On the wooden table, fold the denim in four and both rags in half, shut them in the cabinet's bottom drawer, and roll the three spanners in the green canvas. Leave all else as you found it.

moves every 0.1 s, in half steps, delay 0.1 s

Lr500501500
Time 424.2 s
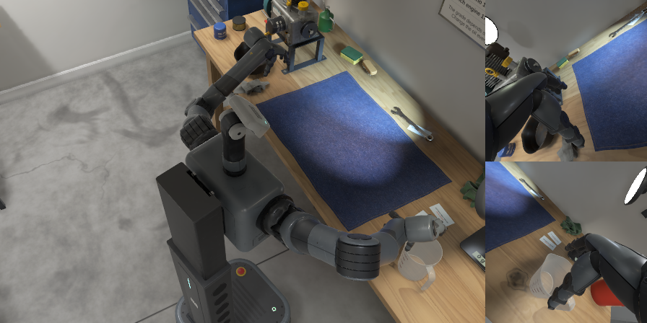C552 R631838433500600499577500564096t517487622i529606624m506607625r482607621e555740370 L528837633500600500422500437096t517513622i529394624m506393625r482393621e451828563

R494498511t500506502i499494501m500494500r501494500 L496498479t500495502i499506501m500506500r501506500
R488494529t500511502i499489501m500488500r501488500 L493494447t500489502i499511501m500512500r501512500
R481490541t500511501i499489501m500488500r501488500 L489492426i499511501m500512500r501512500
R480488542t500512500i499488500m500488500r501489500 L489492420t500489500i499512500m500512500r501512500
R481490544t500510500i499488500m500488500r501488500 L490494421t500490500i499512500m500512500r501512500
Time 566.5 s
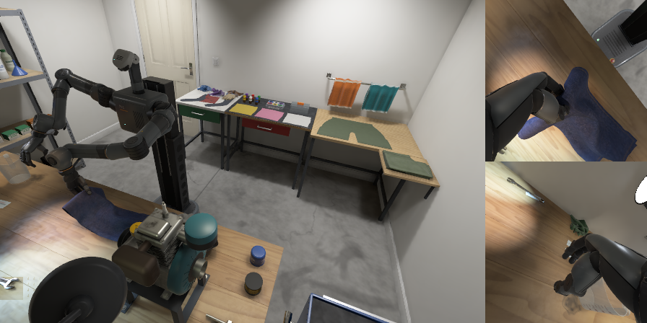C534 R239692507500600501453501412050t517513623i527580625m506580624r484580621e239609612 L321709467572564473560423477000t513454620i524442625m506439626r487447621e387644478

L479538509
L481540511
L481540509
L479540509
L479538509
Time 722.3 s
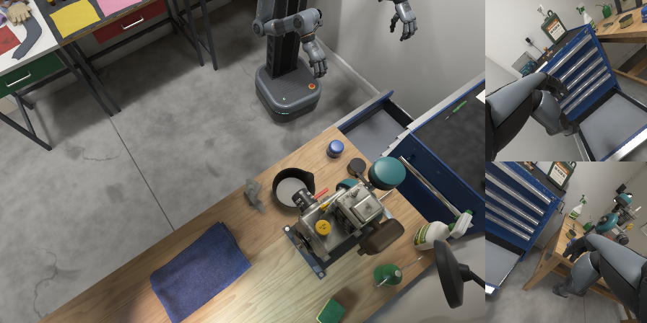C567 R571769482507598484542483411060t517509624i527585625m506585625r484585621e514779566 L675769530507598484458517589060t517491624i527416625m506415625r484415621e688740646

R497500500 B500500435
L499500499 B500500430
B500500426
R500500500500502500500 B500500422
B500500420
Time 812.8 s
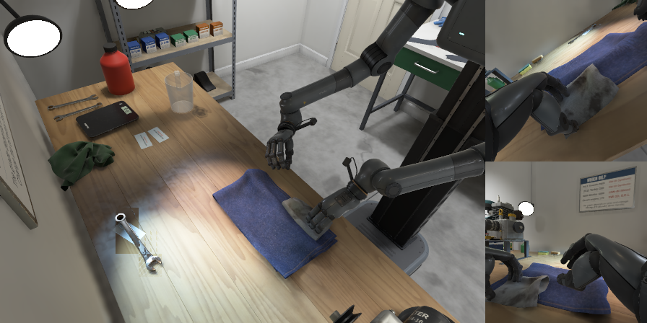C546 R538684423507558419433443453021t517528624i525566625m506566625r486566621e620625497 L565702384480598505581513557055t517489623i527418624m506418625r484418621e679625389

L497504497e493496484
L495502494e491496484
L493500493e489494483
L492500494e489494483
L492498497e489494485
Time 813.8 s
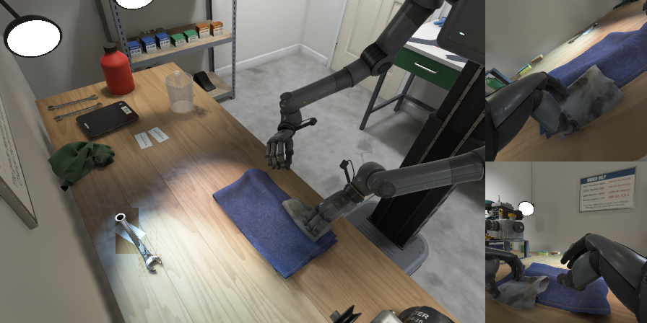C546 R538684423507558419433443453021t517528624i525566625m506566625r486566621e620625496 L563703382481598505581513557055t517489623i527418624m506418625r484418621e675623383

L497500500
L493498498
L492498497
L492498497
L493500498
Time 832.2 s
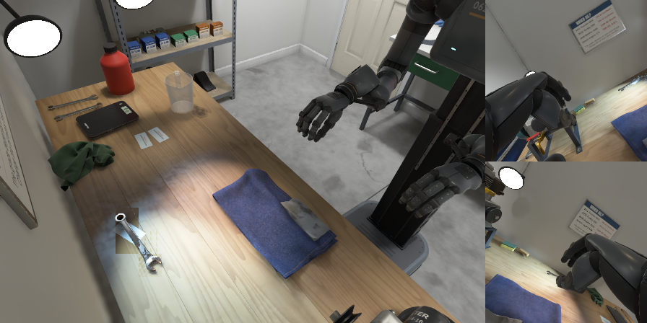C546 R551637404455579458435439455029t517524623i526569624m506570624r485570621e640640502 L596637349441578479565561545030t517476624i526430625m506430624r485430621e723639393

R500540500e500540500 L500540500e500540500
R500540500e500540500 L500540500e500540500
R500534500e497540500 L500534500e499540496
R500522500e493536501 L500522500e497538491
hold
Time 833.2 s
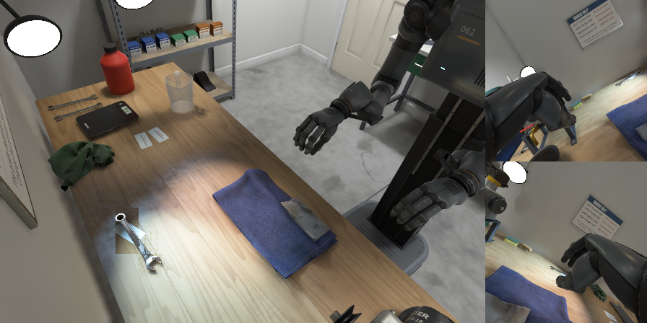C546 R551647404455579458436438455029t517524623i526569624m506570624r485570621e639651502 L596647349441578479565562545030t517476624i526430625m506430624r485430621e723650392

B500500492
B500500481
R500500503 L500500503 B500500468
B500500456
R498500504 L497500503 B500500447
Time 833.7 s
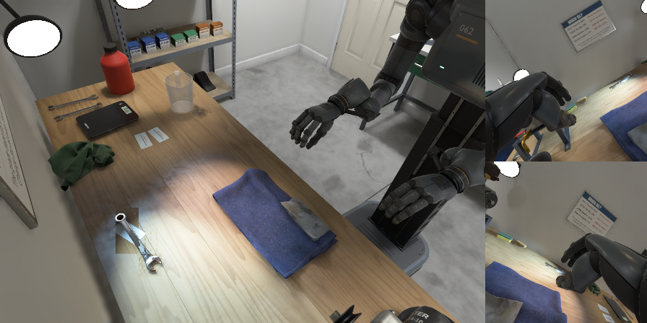C546 R548647416451579462432439460029t517524623i526569624m506570624r485570621e644651506 L587647357439578485568561540030t517476624i526430625m506430624r485430621e717650389

B500500440
B500500434
R500500500 B500500429
B500500424
R500500503 L500500503 B500500422
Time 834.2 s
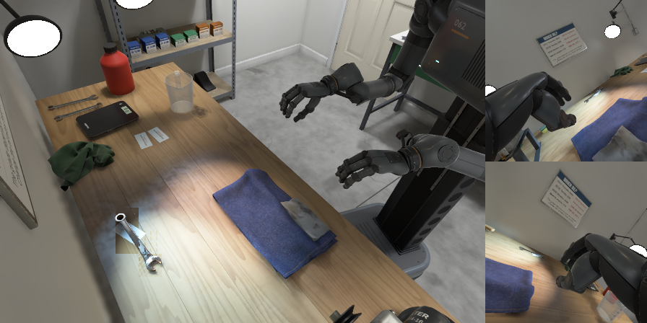C546 R543647447444579474425439477029t517524623i526569624m506570624r485570621e656651513 L569647381437578498575561523030t517476624i526430625m506430624r485430621e705650384

B500500421
B500500421
B500500425
B500500430
B500500436
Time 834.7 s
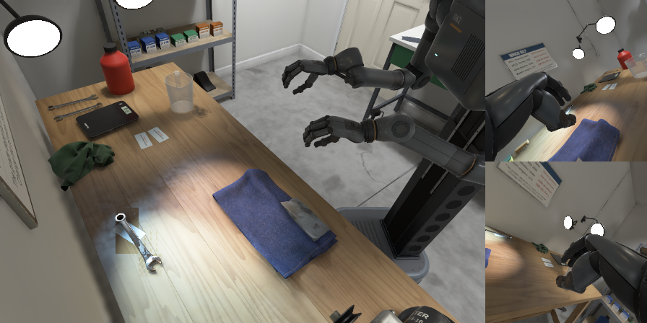C546 R548647488439579491421439499029t517524623i526569624m506570624r485570621e675651519 L554647418439578517579561501030t517476624i526430625m506430624r485430621e684650381

B500500445
R499500499 B500500454
L500500497 B500500463
R500500497 B500500474
R500500497 L500500497 B500500485
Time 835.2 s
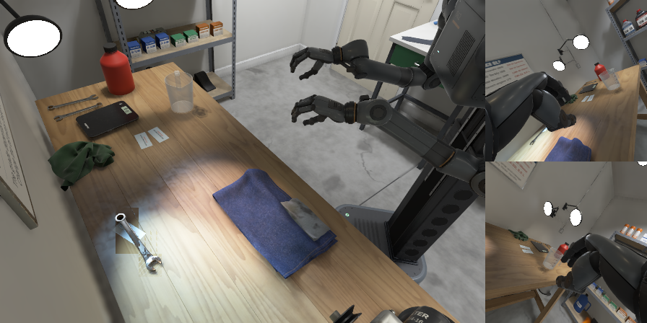C546 R558648513438579502422439514029t517524623i526569624m506570624r485570621e690651519 L550647443444578528578561486030t517476624i526430625m506430624r485430621e669650382

R499500496 L502500496 B501500495
B506500500
L499500499 B514500501
B522500501
B530500500
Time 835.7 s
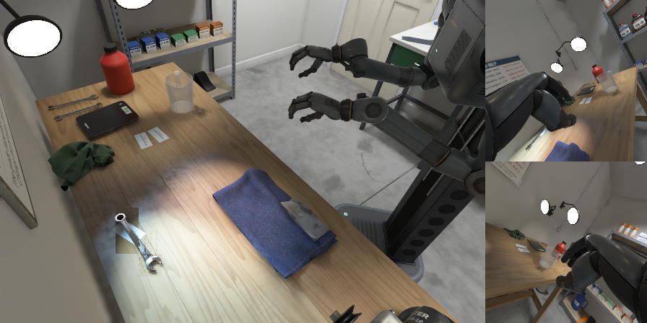C546 R555647514438578503423438515029t517524623i526569624m506570624r485570621e687651519 L547647444443577528577562485030t517476624i526430625m506430624r485430621e666650383

B537500500
B544500500
B550500500
B556500500
B561500500
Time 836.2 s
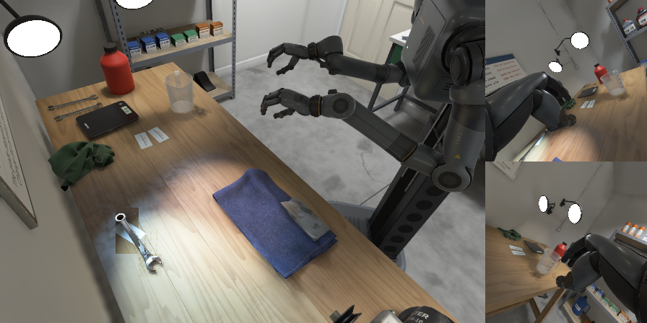C546 R532647519438578503423438515029t517524623i526569624m506570624r485570621e667651523 L524647449444578528577562485030t517476624i526430625m506430624r485430621e645650387

B565500500
B567500499
B570500499
B571500499
B570500500
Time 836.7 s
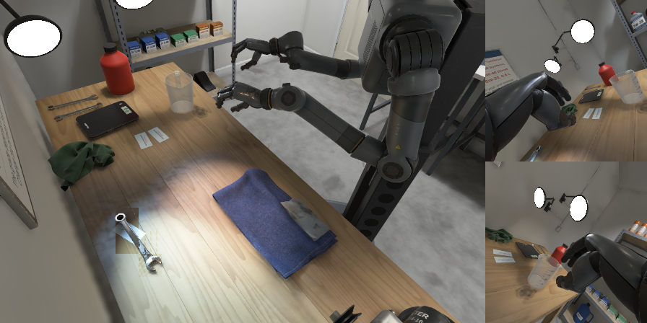C546 R492648528438579503423439515029t517524623i526569624m506570624r485570621e624651532 L484647458444578528577562485030t517476624i526430625m506430624r485430621e603650396

B569500500
B568500500
B565500500
B561500500
B557500500
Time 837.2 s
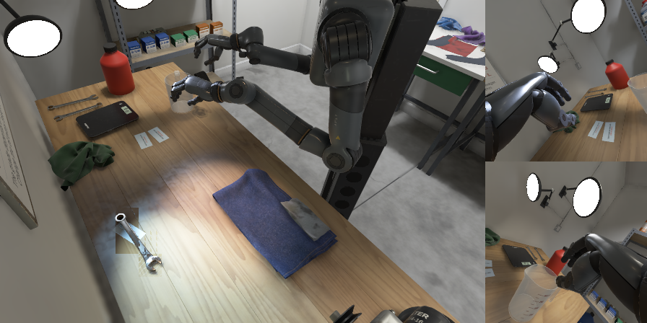C546 R456648535438579503422439515029t517524623i526569624m506570624r485570621e589651540 L448648465444578528577561485030t517476624i526430625m506430624r485430621e567650404

B551500500
B545500500
B538500500
B531500500
B524500500
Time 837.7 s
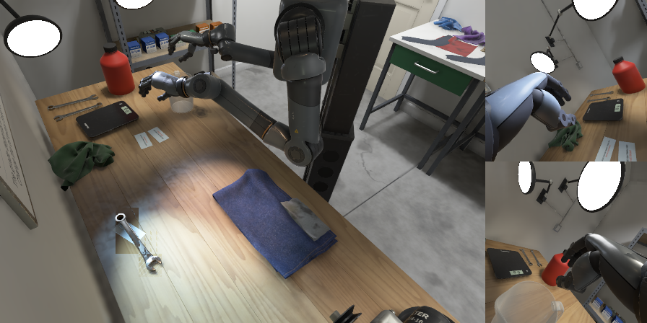C546 R433648540438579503422439515029t517524623i526569624m506570624r485570621e566651544 L425648470444578528578561485030t517476624i526430625m506430624r485430621e544650408

B516500500
B507500500
B502500503
B500500512
B499500525
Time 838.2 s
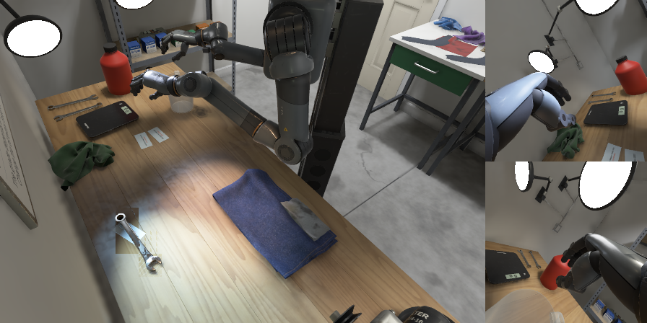C546 R429647540438579503422439514029t517524623i526569624m506570624r485570621e561651545 L421647470443578528578562486030t517476624i526430625m506430624r485430621e541650409

R497500497 B499500539
L497502497 B500500549
B501500557
L502500496 B500500564
B500500570
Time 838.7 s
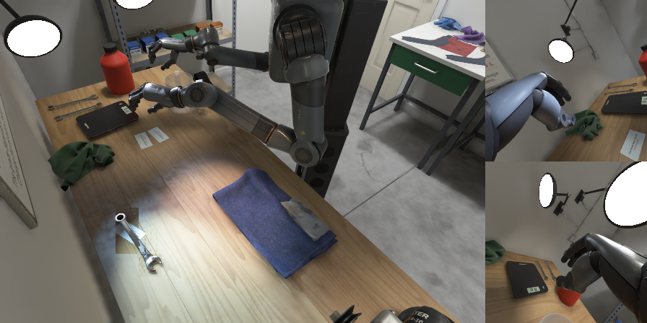C546 R420648518439579493421439501029t517524623i526569624m506570624r485570621e551652545 L424648448440578518579561498030t517476624i526430625m506430624r485430621e550650408

R501498499 B500500575
B500500578
B500500578
B500500577
R500500500 B500500574
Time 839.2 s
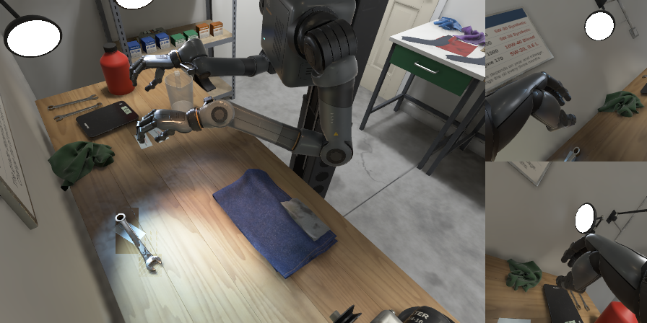C546 R414647474444579474424439477029t517524623i526569624m506570624r485570621e529652540 L440648408437578499575561523030t517476624i526430625m506430624r485430621e574650410

B500500570
B500500563
B500500556
R500500503 B500500546
B500500536
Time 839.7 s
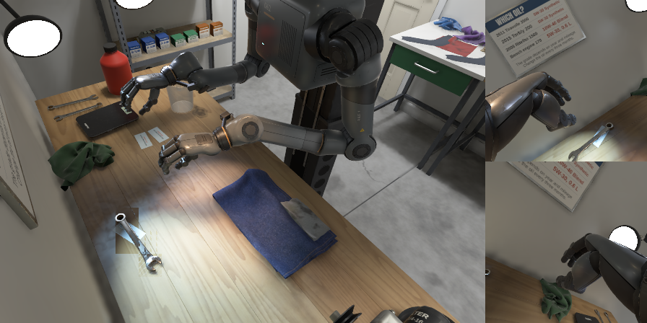C546 R419647442451579462432439460029t517524623i526569624m506570624r485570621e515652532 L459648384439578485568561540030t517476624i526430625m506430624r485430621e589650416

L497498503 B500500524
R500500503 B500500513
R498500504 L497500503
hold
hold
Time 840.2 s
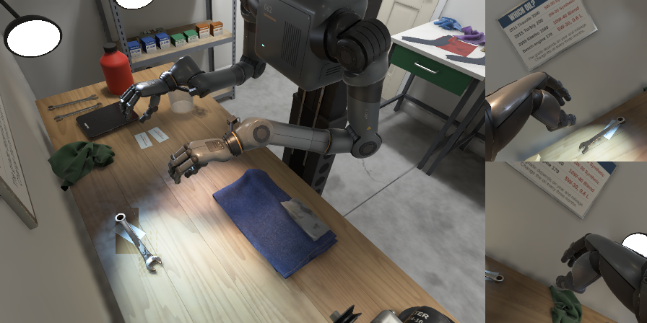C546 R421647436453579460434439457029t517524623i526569624m506570624r485570621e513651531 L463647380440578482566561543030t517476624i526430625m506430624r485430621e592650418

hold
hold
R473520501511496498500t500497500i500504500m500503500r500503500
R443540501523494495500t500491500i501509500m500509500r499509500
R431546502527494494500t500489500i501511500m500511500r499511500
R431548502529492492500m500508500
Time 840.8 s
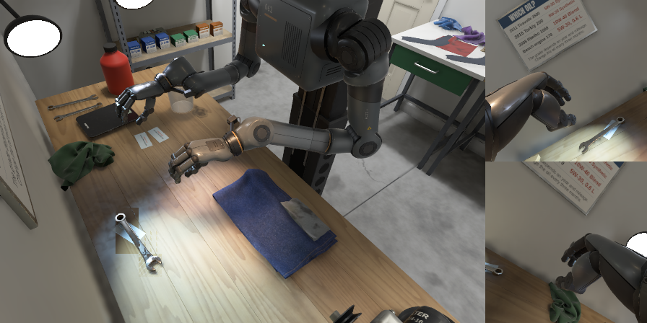C546 R415652437455582465434443451035t517521623i526573625m506573624r485573621e505651532 L463647380440578482566562543030t517476624i526430625m506430624r485430621e592650418

R433546502529492492500
R436544502527494494500
R435544501528494495500
R436546499528492495500
R449550501526492495500
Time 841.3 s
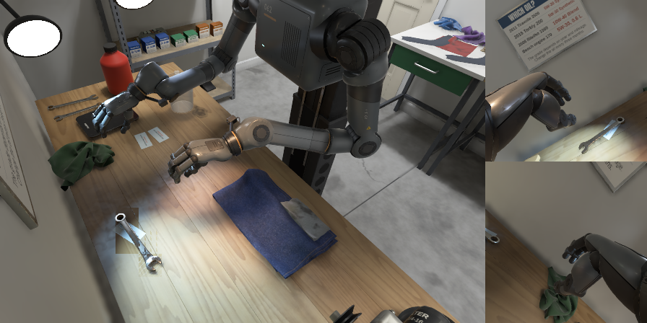C546 R395666438463592489435465433052t517513623i527581624m506581624r484581621e478644530 L463647380440578482566562543030t517476624i526430625m506430624r485430621e592650418

R462552500526492498500
R470550500524490499500
R472550499524490499500
R472552499524490499500
R470554498524490499500
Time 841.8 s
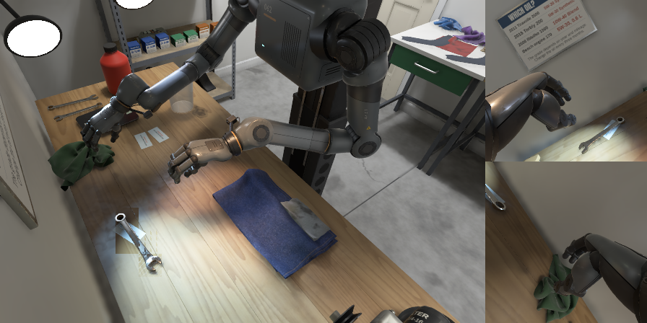C546 R385680439465593506440483422052t517513623i527581624m506581624r484581621e470640525 L463647380440578482566562543030t517476624i526430625m506430624r485430621e592650418

R469554499524492499500
R472548499524492499500
R484530501516494499500
hold
hold
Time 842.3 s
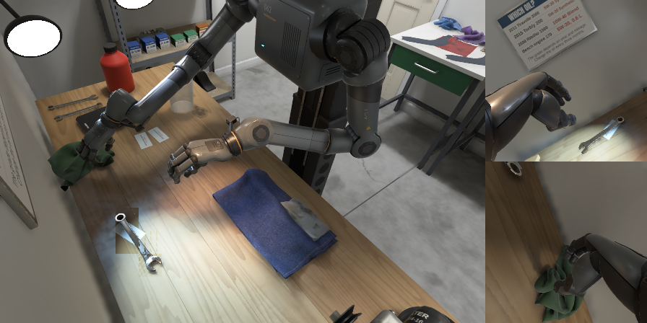C546 R378693439465591523446500416052t517513623i527581624m506581624r484581621e463636516 L463648380440578482566561543030t517476624i526430625m506430624r485430621e592650418

hold
R500500500
hold
R500510497499500501500
R501528499496500504500
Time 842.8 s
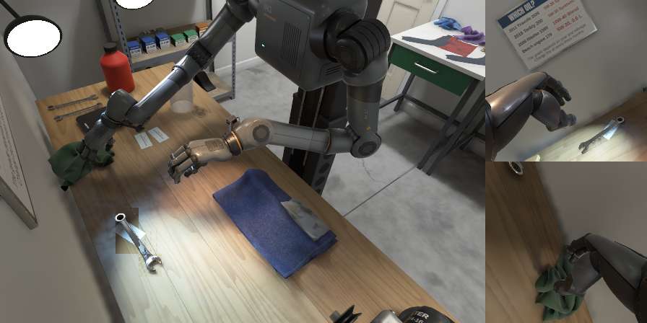C546 R378693440465591523446500416052t517513623i527581624m506581624r484581621e463636516 L463647380440578482566561543030t517476624i526430625m506430624r485430621e592650418

R503542500494500505500
R503546500494500505500
R501534499
R501516499497500500500
hold
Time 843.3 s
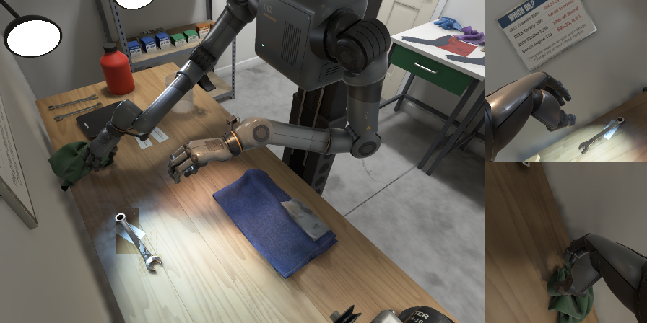C546 R378702439462590519446495416052t517513623i527581624m506581624r484581621e466639514 L463647380440578482566561543030t517476624i526430625m506430624r485430621e592650418

hold
hold
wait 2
R497500500
hold
R499500499
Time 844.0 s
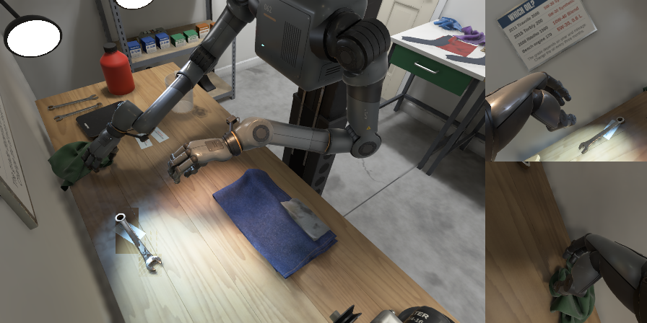C546 R378702439462591519446495416052t517513623i527581624m506581624r484581621e466639514 L463647380440578482566561543030t517476624i526430625m506430624r485430621e592650418

hold
R500500500
hold
R501504501
R501506501
R501508501
R501506501
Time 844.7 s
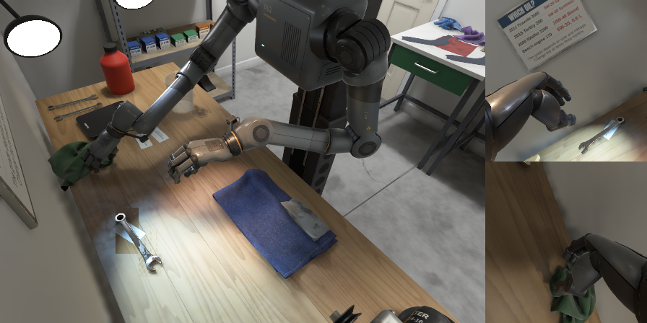C546 R378703439462591519446495416052t517513623i527581624m506581624r484581621e466639514 L463647380440578482566561543030t517476624i526430625m506430624r485430621e592650418

R501506501501502501500
R501508499
R501508499500500500500
R501506501
hold
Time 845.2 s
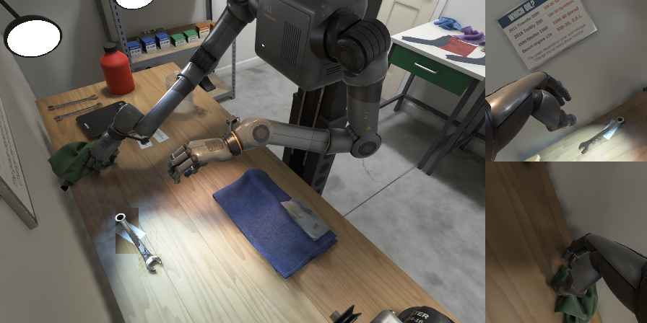C546 R378705439462590519446495416052t517513623i527581624m506581624r484581621e467639513 L463647380440578482566561543030t517476624i526430625m506430624r485430621e592650418

R500500500
hold
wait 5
Rt500504500i500497500m500498500r500497500
Rt500505500i500498500m500499500r501494500
Rt501513499i500494500m500497500
